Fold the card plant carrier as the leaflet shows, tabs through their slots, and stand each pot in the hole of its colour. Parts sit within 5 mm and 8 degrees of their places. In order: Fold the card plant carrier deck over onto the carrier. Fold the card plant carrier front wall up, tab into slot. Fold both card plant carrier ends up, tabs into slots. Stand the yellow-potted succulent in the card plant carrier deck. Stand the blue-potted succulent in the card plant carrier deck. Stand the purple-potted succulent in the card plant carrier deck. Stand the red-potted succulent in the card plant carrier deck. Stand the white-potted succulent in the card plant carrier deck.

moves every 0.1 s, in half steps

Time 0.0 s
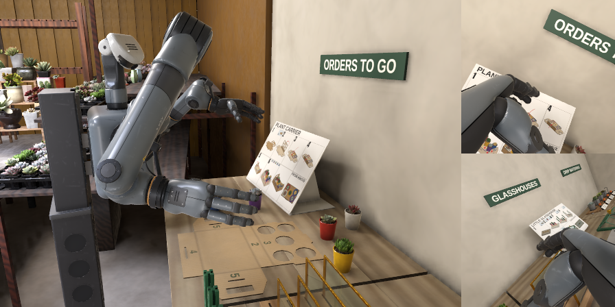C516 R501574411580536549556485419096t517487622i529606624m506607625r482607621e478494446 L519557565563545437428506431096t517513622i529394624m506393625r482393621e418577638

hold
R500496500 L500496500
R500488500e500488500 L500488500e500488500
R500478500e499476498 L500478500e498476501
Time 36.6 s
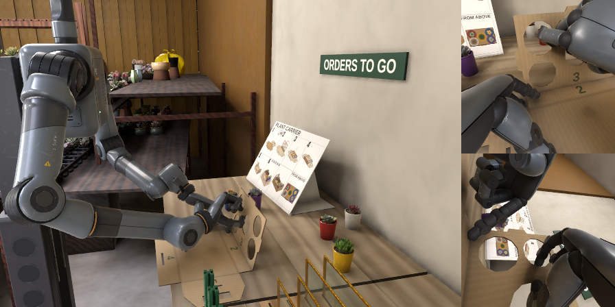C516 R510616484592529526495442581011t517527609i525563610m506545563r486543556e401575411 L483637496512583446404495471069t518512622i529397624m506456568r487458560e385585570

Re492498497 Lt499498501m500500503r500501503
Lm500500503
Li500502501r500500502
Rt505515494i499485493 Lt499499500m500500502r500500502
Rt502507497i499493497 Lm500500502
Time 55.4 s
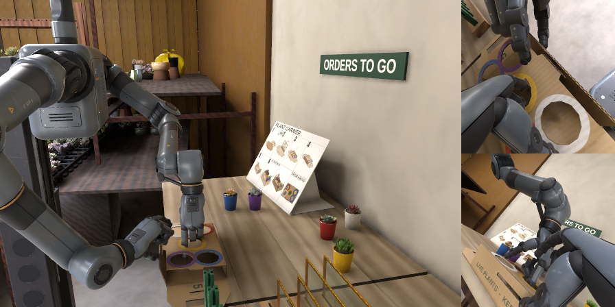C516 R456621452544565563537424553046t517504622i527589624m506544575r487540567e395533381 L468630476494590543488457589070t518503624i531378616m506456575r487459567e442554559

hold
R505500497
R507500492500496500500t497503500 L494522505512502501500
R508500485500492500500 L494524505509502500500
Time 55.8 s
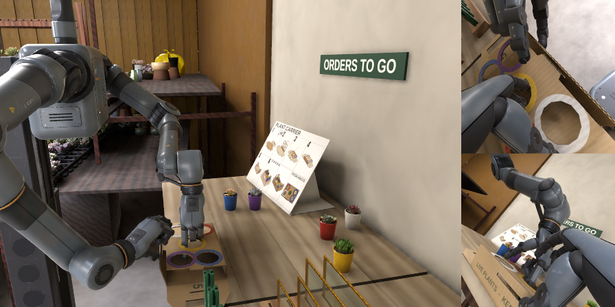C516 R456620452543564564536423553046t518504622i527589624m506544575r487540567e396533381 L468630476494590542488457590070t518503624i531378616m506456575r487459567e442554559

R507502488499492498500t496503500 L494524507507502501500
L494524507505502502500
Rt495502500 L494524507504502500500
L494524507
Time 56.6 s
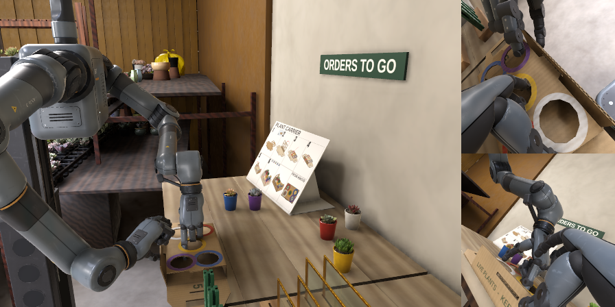C516 R456620451541564565535423554046t517504623i527589624m506544575r487540567e397533380 L468632477496594535487465593072t518505622i531378615m506456575r487459567e440556564

R509502496 L495520504510502502500t500500501
R512502497 L495518503517502503500t501496502
R514502498 L496516502518502505500i500501501
R516502497 L496516500517502503500t501495501i500501501
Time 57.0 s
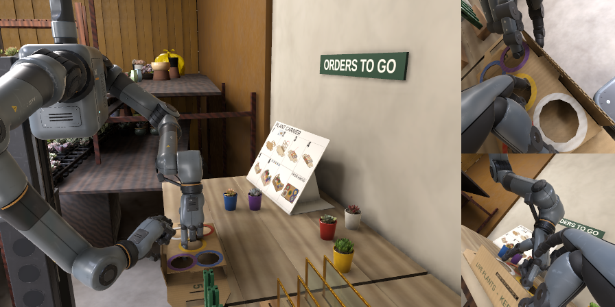C516 R457620451541564564535424554047t518503622i527589624m506544575r487540567e397533380 L468632477495593537487463592070t518503624i531377615m506456575r487459567e440556563

R519500498t494503500 L496518500517502503500t500499500
R522500499 L494518501t500501500i500503502
Rt493505500
R515504499 Lt500502500
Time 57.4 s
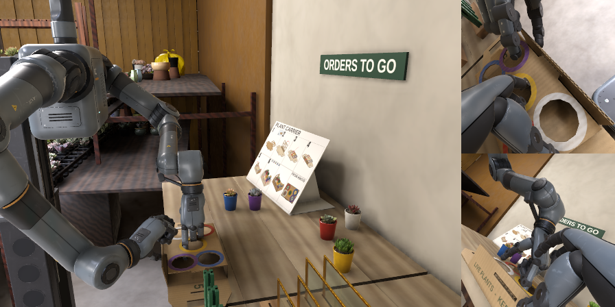C516 R458620451541565564536424554048t519502623i527589624m506544575r487540567e398532380 L468631477494592539487461591070t518503624i531376614m506456575r487459567e441556562

R505506497t491506500
R496506495
R488512494t491506500
R482516491t493506499
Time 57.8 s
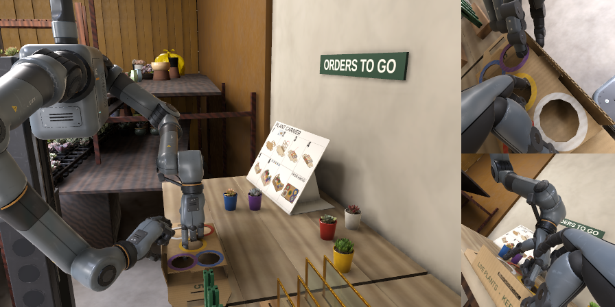C516 R456621451541565564535424554044t514506623i527589624m506544575r487540567e397533380 L468631477494592538487461591071t518503624i531376614m506456575r487459567e441556562

R481518491
R485516492t497501500
R493512494500500500500t499500500
hold
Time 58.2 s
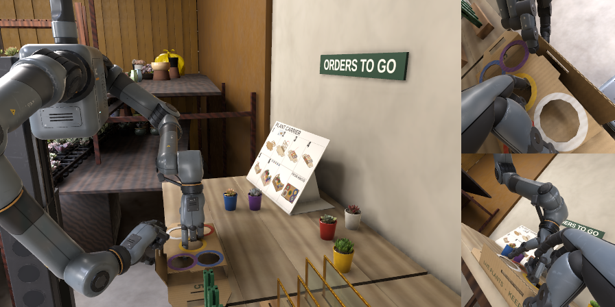C516 R453623450541564565535423554043t512507623i527589624m506544575r487540567e395534381 L468631477495592538487461591071t518503624i531376614m506456575r487459567e441556562

Rt501500500
Rt502500500
Rt502500500
Rt502501500
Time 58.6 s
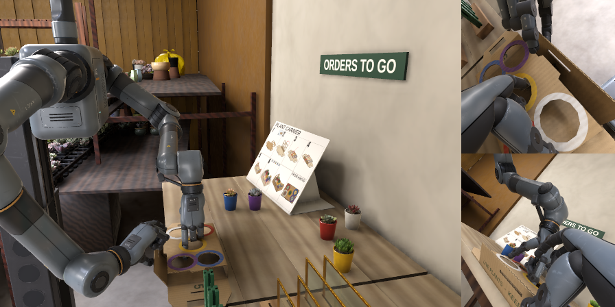C516 R453623450541564564535423554045t515505622i527589624m506544575r487540567e395534381 L468631477495592538487461591071t518503624i531377615m506456575r487459567e441556562

hold
Rt501502500
Rt501502500
hold
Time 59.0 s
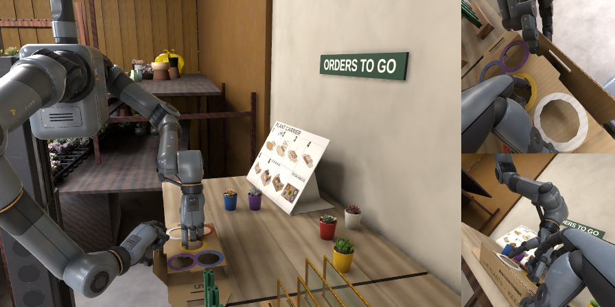C516 R453623450541564564535424554045t516505622i527589624m506544575r487540567e395534381 L468631477495592538487461591071t518503624i531377615m506456575r487459567e441556562

hold
R504494498t501503501 L494516501519502502500
R508488498500502500500 L493514499524502504500
R513488500
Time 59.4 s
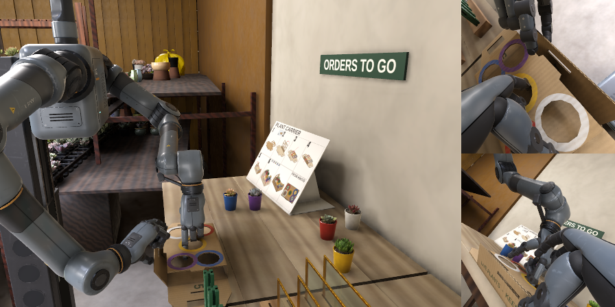C516 R453622450542564564535424554047t518503623i527589624m506544575r487540567e395533381 L468630476494590542487457590071t518503624i531377615m506456575r487459567e441555560

R518492500t500505500
R521494501 L493520503
R521496503 Li500502502
Rt498506500
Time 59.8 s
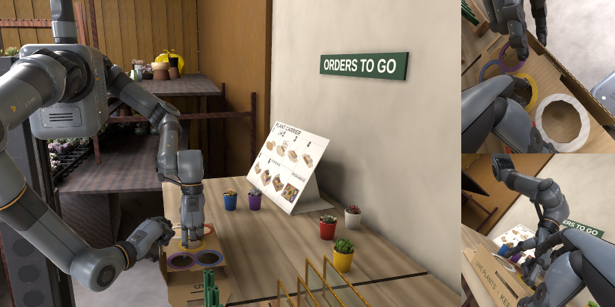C516 R457620451542565564536424554047t519503623i527589624m506544575r487540567e396533380 L468630476494590542487457590071t518503624i531377615m506456575r487459567e441555559

hold
R506500499
Rt497506500
Rt497507500
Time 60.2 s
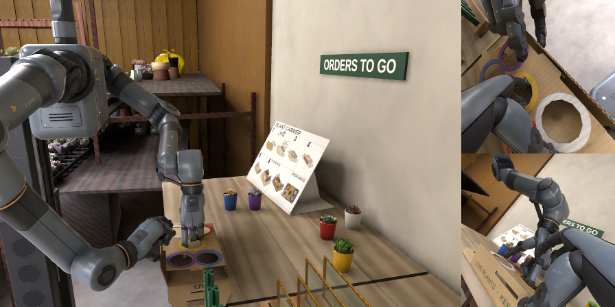C516 R457620451542565564536424554047t518503623i527589624m506544575r487540567e397533380 L468630476494591542487458590071t518503624i531377615m506456575r487459567e441555559

Rt497507500
Rt497507500
hold
Rt497507500
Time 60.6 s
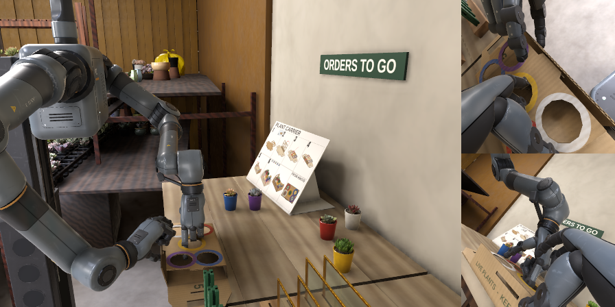C516 R457620451542565564536424554046t517504623i527589624m506544575r487540567e397533380 L468630476494591542487458590071t518503624i531377615m506456575r487459567e441555559

R508500498
R511500499t497508501
L494522505513502500500
L494522505512504501500
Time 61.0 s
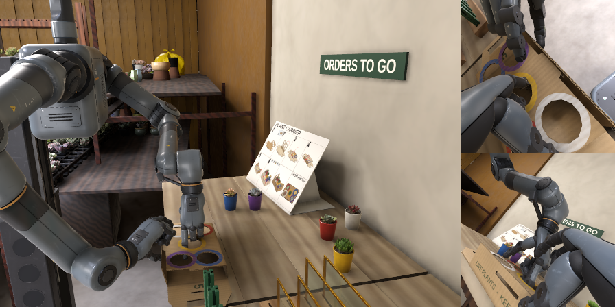C516 R457620451542565564536424554046t518504623i527589624m506544575r487540567e397533380 L468630476494591541487458590071t518503624i531377615m506456575r487459567e441555560

L494524505510504502500
L492524506
Rt496507500 L493524508510502502500
R511500499
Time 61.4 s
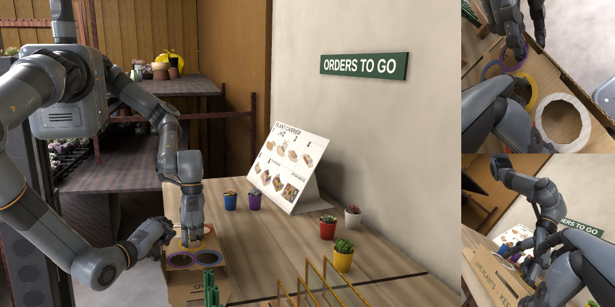C516 R457620451541565564536424554046t518504623i527589624m506544575r487540567e397533380 L468631476495592539487460591070t518504624i531378615m506457574r487459567e441555561

L493524508510502502500
Lt500500499i500503501
R512500501t495506499 L494524510510502502500t500502499
hold
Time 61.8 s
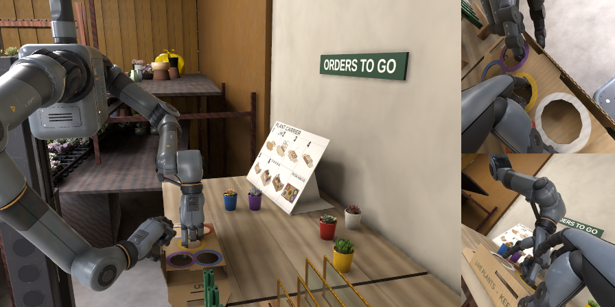C516 R457620451541565564536424554047t518503623i527589624m506544575r487540567e397533380 L468631476495592538487461591071t518505623i531379616m506456574r487459567e441556562

L494524510510502502500t500499500
Rt494506500 Lt501497501
Rt494507500 L494524510
hold
R509500500
R506500499t493508500 L494526510508504503500
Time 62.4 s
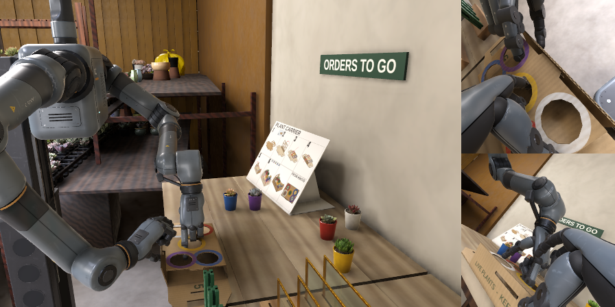C516 R457620451541565564536424554047t518503623i527589624m506544575r487540567e397533380 L468631476496592538486462591071t518504624i531379616m506456574r487459567e441556562

L493528512505504502500t501497501
Rt494508500 L493528512505502502500t501498501
L493528512505502502500
L493528512504504503500t501499501
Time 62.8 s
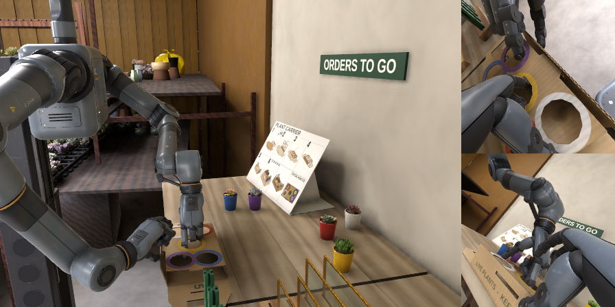C516 R456621451541565564536424554046t517504623i527589624m506544575r487540567e396533380 L468631476496593536486464592071t518505624i531379616m506456574r487459567e440556563

hold
Rt494508500
L493528512t501498499
hold
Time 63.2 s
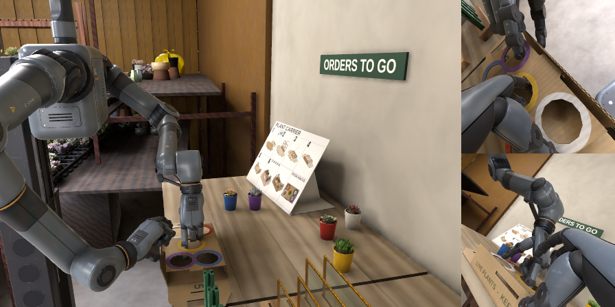C516 R456621451541565564536424554046t517504623i527589624m506544575r487540567e396533380 L468631476496593536486464592071t519505624i531379616m506456575r487459567e440556563

hold
L493528512503504501500t501495500
L493530514
L493530514504502503500
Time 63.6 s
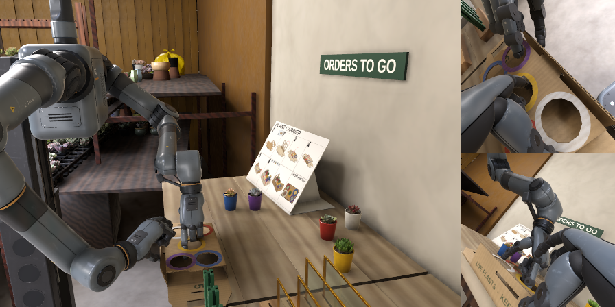C516 R457620451542565564536424554046t516504623i527589624m506544575r487540567e397533380 L468632477497594534486466593070t519504623i531378615m506456575r487459567e440557565

L494528510504502503500
hold
hold
R513500499
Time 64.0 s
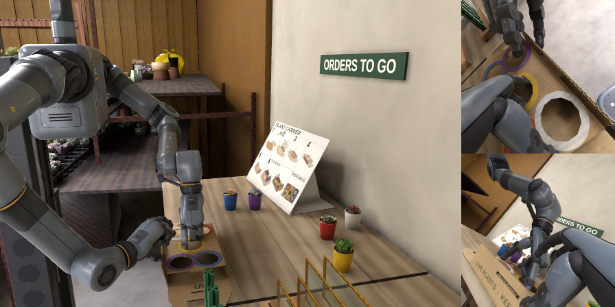C516 R457620451542565564536424554045t516505623i527589624m506544575r487540567e397533380 L468632477496594534486466593070t519504623i531378615m506456575r487459567e440557565

R515498499 L493524508508504503500
R518498500501498497500t495506500 L494524507510504502500
L494524505510502502500
R515500499t495506500 L494522505511502504500
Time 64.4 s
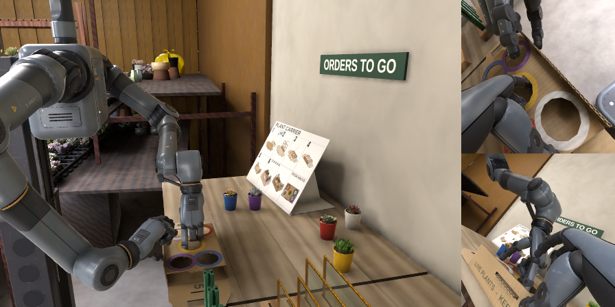C516 R458620451541565564536424554046t516504623i527589624m506544575r487540567e397533380 L468632477496594535486465593070t519503623i531377614m506456575r487459567e440557564

R518500500 L494522505512504503500
R518500500
hold
Rt494507499
hold
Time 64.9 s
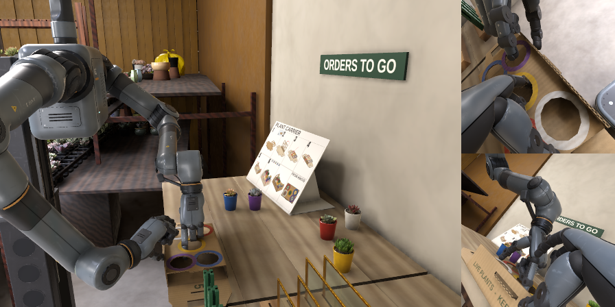C516 R458620451541565564536424554047t517503623i527589624m506544575r487540567e397533380 L468632477496593535486464592070t519502623i531377614m506456575r487459567e440556564

R504504498 Li500503501
R491504495
R481508493
R478512491 L493522503512502503500
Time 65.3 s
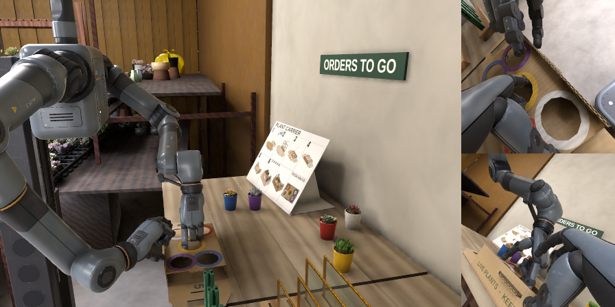C516 R456621451542564564535423554041t512509622i527589624m506544575r487540567e396533381 L468632477496593535487464592070t519502623i531377614m506456575r487459567e440556564

R479514492t500501501
R484514494t504496501
R491510495t505495500
R498504496t504496500
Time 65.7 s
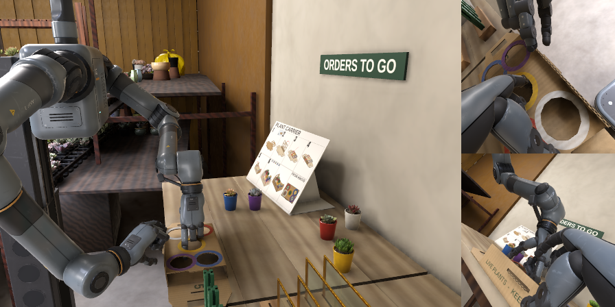C516 R453623450542564564535423554044t516506623i527589624m506544575r487540567e395534381 L468632477496593535486464592070t519502623i531377614m506456575r487459567e440556564

hold
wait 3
R505502496
hold
hold
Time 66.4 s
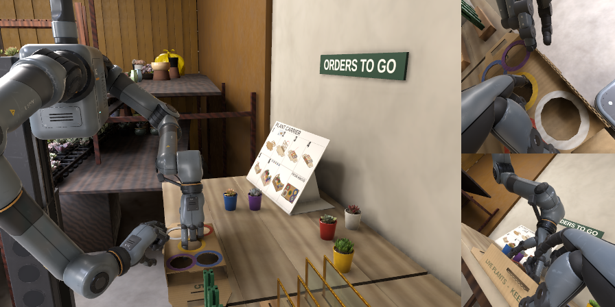C516 R453623450542564564535423554046t517504623i527589624m506544575r487540567e395534381 L468632477496593535486464592070t519502623i531377614m506456575r487459567e440556564

hold
Rt500503495i500495493 L493502503
Rt500504493 L495484504
R501500497t500503495i500498497 L517478499509496500500
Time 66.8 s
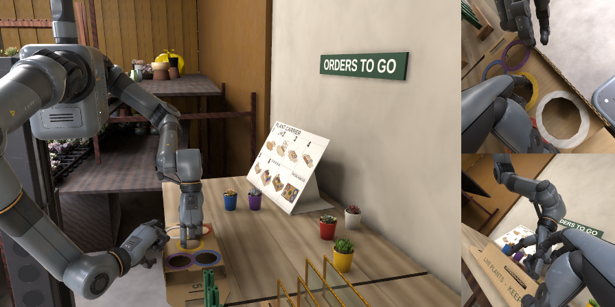C516 R453623449542564565535423554039t517508618i527584618m506544575r487540567e395534381 L468630477495592539487461591067t519501623i531379615m506456575r487459567e441556564

Rt500505499i500496500m500500498r500500499 L532480498504490500500
Rt500500499i500500499m500500499r500500501 L522490518
Rt500499498r500500501 L504498542503498501500e503490534
Rm500500501 L497500559
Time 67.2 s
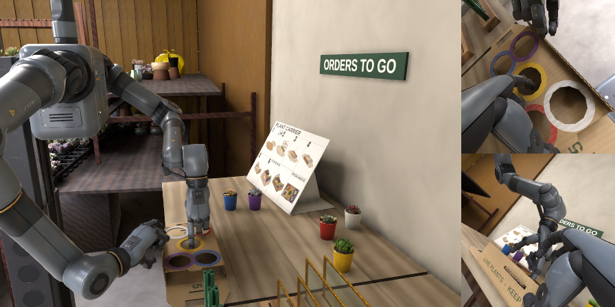C516 R453623449542564565535423554038t517509616i527584617m506544574r487540567e395534381 L471628483493591540483459590067t519501623i531380615m506456575r487459567e442554566

L494500567
L492502577
L492502581
L493500583
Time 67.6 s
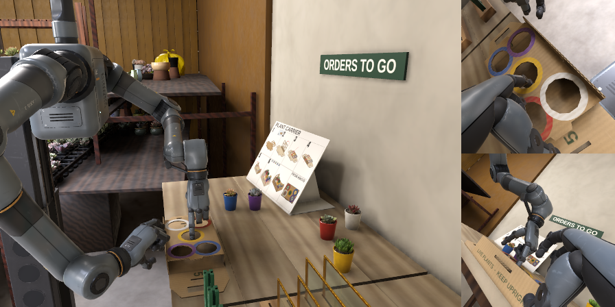C516 R453623449542564565535423554039t517508615i527584617m506544575r487540567e395534381 L470628500493591540483459590067t519501623i531380615m506456575r487459567e439553581

L492500586
L492502586
R500500500498498501500 L493502583
R503492501494494501500 L495500578
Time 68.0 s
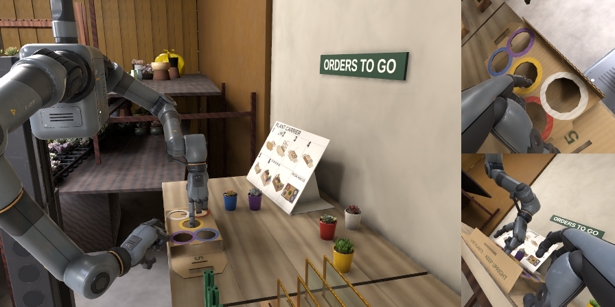C516 R453623449541564565535423554039t517508615i527584617m506544575r487540567e395534381 L468628516493591540483459590067t519501623i531380615m506456575r487459567e433550597

R508484503487486502500 L496500571
R514482507482478504500 L495502560
R523484511480474505500 L496500548
R529488515478472506500 L499486521e497480517
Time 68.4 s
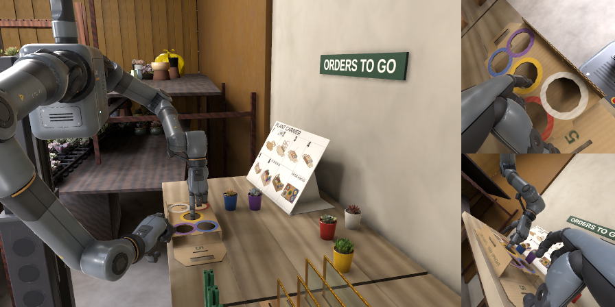C516 R456620451529574561526433570039t517508615i527584617m506544575r487540567e402526379 L467627530493591540483459590067t519501623i531380615m506456575r487459567e427547606

R530492517478472504500 L500468496
R531496514478472504500 L500448491498500501500
R528500513478472504500 L496438506493500499500
R529502515478472504500 L489454547480500496500
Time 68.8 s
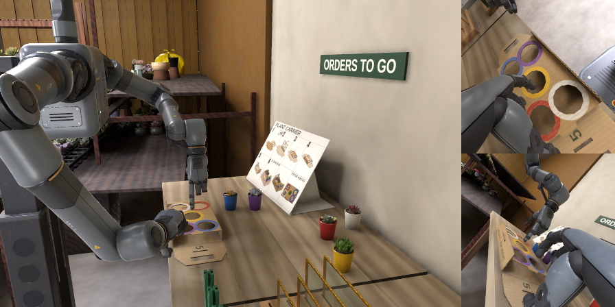C516 R463620453515585551512447584039t517508615i527584617m506544575r487540567e412522379 L467616530494593536483464592067t519501623i531380615m506456575r487459567e427541609

R528502518478470506500 L481482582469500495500
R527504520478470506500 L476500593464500495500
R526508518478472504500 L471510584462500494500
R527512514478472504500 L465518565462500494500
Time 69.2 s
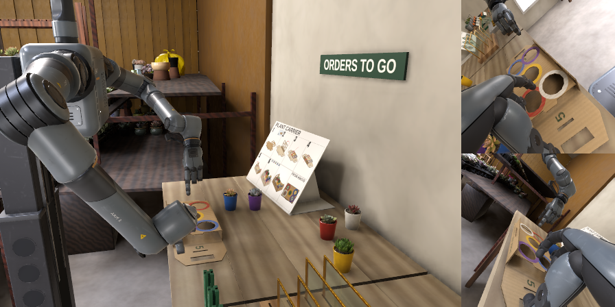C516 R469621457502592538494462592039t517508615i527584617m506544575r487540567e422523382 L462617548499600509482491598067t519501623i531380615m506456575r487459567e406532625

R525514510478472504500 L461522549464500495500
R518516509480476505500 L460528541464500495500
R510516506486482502500 L460530541463498493500
R504508505492490502500 L463526535469498495500
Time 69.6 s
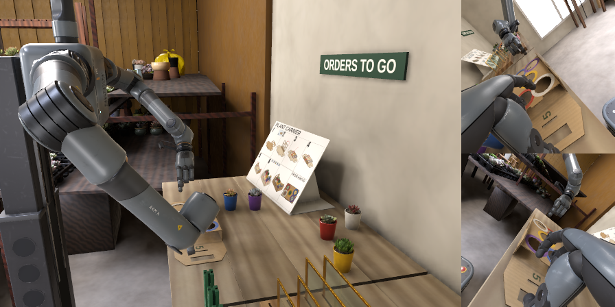C516 R472625458495597526480474594039t517508615i527584617m506544575r487540567e432526385 L453622556504598483480518596067t519501623i531380615m506456575r487459567e392528630

L470518525476500496500
L483510510486502498500
R499502498
hold
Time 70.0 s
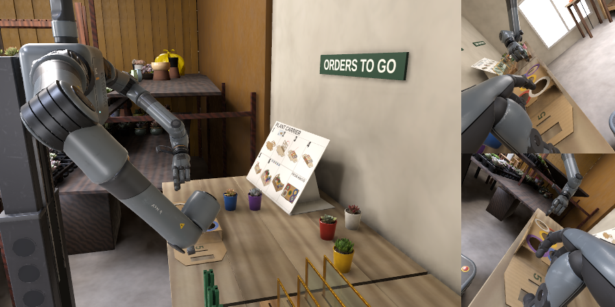C516 R472625458495597525480474595039t517508615i527584617m506544575r487540567e432526386 L450624558505597474481526595067t519501623i531380615m506456575r487459567e387530631

hold
hold
hold
R497498504
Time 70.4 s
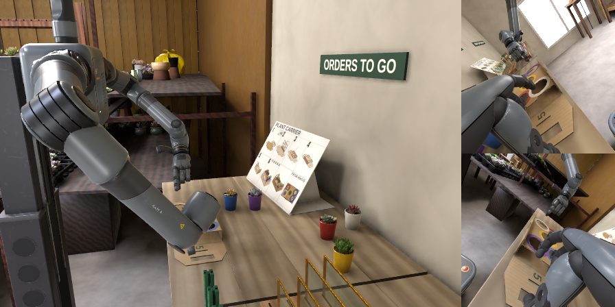C516 R472625458495597525480474595039t517508615i527584617m506544575r487540567e432527386 L450624558505597474481526595067t519501623i531380615m506456575r487459567e387530631

R495498504 L497498499
R497498504
hold
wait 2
Lt500501500i500502501
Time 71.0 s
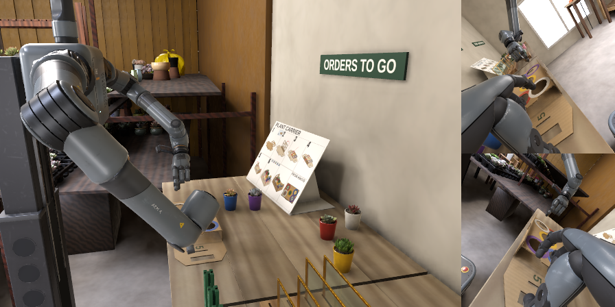C516 R471624459495597525480474595039t517508615i527584617m506544575r487540567e432526386 L450624558505597474481526595067t519501623i531380615m506456575r487459567e387529631

Lt499504500i499506504
Lt498508500i499511507
Lt498510499i499512507
Li499509505
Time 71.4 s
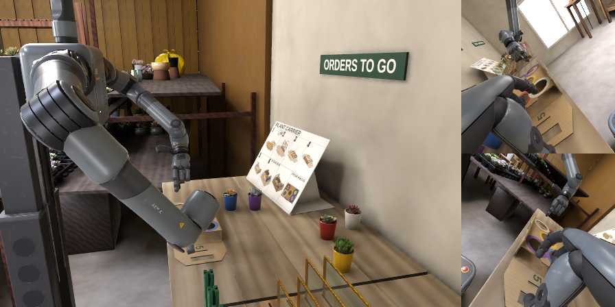C516 R471624459495597525480474595039t517508615i527584617m506544575r487540567e432526386 L450624558505597474481526595070t518509623i530389621m506456575r487459567e387529631

hold
hold
hold
R502506499 L498508496t500498501i500502501
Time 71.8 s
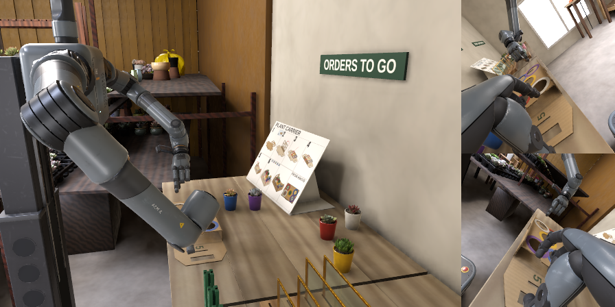C516 R471624459495597525480474595039t517508615i527584617m506544575r487540567e432526386 L450624558505597474481526595070t517512622i529396624m506456575r487459567e387529631

R503514501500498500500 L497514493500498500500t499493501i499507501
R503522501500496500500 L496520491t499489501i499512501
R506526499 L495524489500496500500t500489501i499512499
R506528499500498500500 L494528487t500489496i499510494
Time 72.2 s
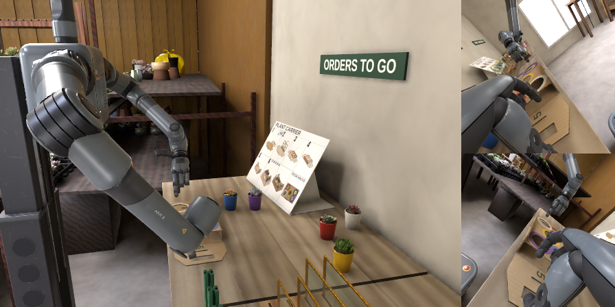C516 R472629459494597525478474594039t517508615i527584617m506544575r487540567e434530387 L449628556505597474480526594053t517501624i528408625m506456575r487459567e387532630

R504528500500496500500 L494526487500498500500t500490493i499506495
R503526501 L496524491t500489499i499508500m500500499r500500499e507512497
R503522501 L497522493500498500500t500501499i500501497m500499500r500501500
R503516501 L500516496t500499498i500501499m500500501
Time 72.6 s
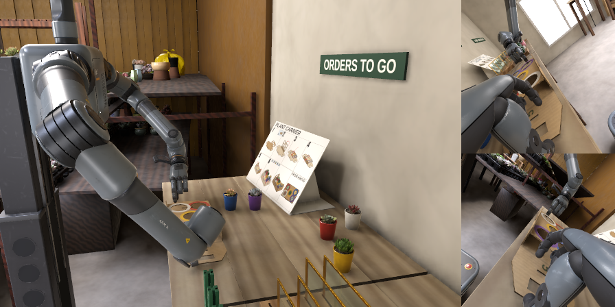C516 R473634459494597525477474594039t517508615i527584617m506544575r487540567e435535389 L448634554505597474478526594037t517490621i527418621m506456574r487460566e389536629

R501512502 L499512498t500489497i499510498m500500498r500500498
R499512503 L499512498t500502498i500499497m500501500r500499500
R499512503 L500512496t500500501i500501499
R495512509 L502508490t501493500i500507499m500500498r500500498
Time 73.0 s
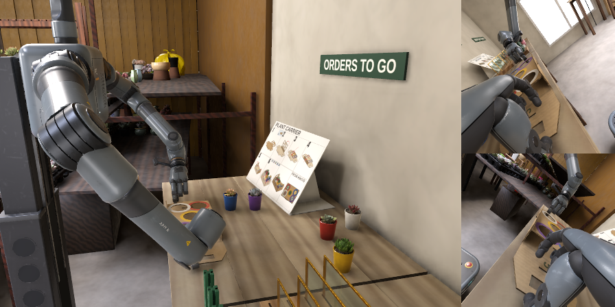C516 R473636459494597525477475594039t517509615i527584617m506544575r487540567e435536390 L448635553506596474478526594032t517486618i527420618m506457574r487459566e389538628

R494510516 L503508488t501484498i499517497m500500497r500500497
R494510520t500499502 L505508482t501487498i499512497m500500497r500500497
R492508521 L506504480497500499500t500492498i500503498m500500497r500500497
R493504519 L505496478t499503496i501490497m500500503r500500503
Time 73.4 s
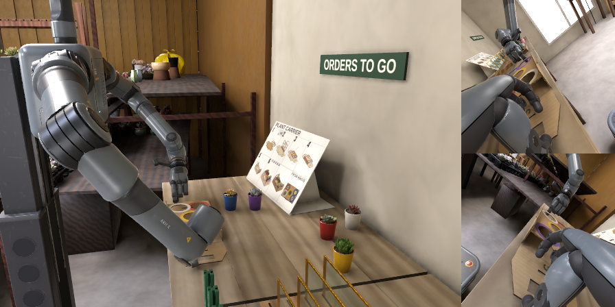C516 R473636461495597523477477594043t518505616i527584617m506544575r487540567e436536390 L449636552506597476478525594023t518485618i526434615m506457571r487459563e391538628

R494498516505498502500t499504501 L505490482497500499500t499501489i501488494
R495490513503498501500t499506500 L507482481500500500500t499507494i501485502r500500504
R494480516498498501500t499508499 L508472483504500500500t500505498
R492468521495500498500t499509498 L504466480508500503500e525466506
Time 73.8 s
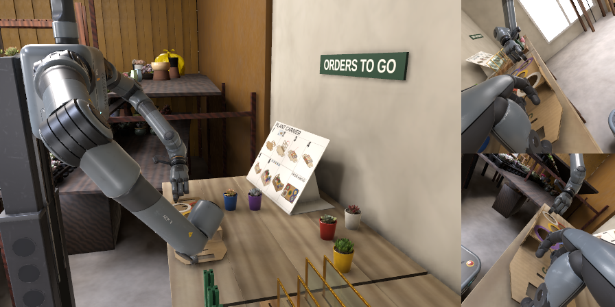C516 R473633462495598521476479595044t517504617i527584617m506544575r487540567e436534389 L450633550505597478477522595041t517494613i527417616m506457574r487460567e392535629

R491464524490500498500t499509498 L502462477511500504500t500499501
R489464527488498497500 L505462473512502503500t500496501
R489464532488498497500t500509497 L506464466514502502500t500494500
R489468538488498499500 L509468463514500502500t500492500
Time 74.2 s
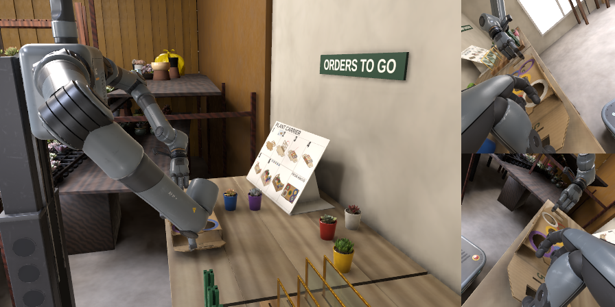C516 R472626465498599510476489597042t516506617i527584617m506544575r487540567e438526388 L450625547502599489477511597047t517499615i527416617m506457574r487460567e396529629

R488472541488498499500t500509496 L507470459510500502500t499490499
R486476544494498501500t500510496 L509474458504500500500t500488499
R487480542t500510496 L509480463t500487498
R490486529 L506486475t500486497
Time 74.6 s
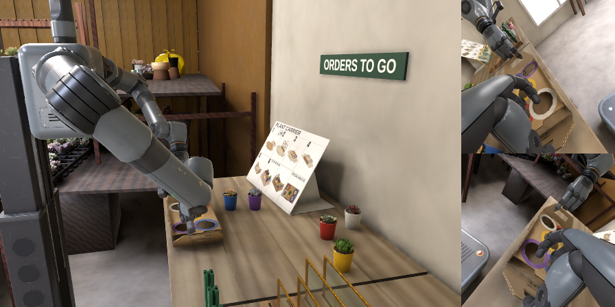C516 R470619471500600503476497597041t516507616i527584617m506544575r487540567e442520390 L451618541502600497477503597044t517496616i527416617m506457574r487460567e398531629

R494492512t501510497 L502492490t500487497
R501496488509498505500 L496496511491500500500
R504500471512500506500t502504499 L490500527487500500500
R503516463520500506500t501498501 L483516535479502497500t500502501
